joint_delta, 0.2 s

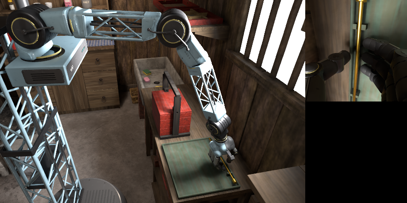R joints 6 85 -3 72 47 9 120, 850 -91 52, 28 4 -96, -95 -14 -29, 21, tips 0 -23 176, 30 21 178, 0 21 178, -30 21 178. Torso joints 888. Base. Camera 449 -827 937, 4 83 -56, 100 -5 -1

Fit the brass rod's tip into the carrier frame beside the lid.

R503515504486501495496501t500500500i500500500m500500500r500500500 B500500500
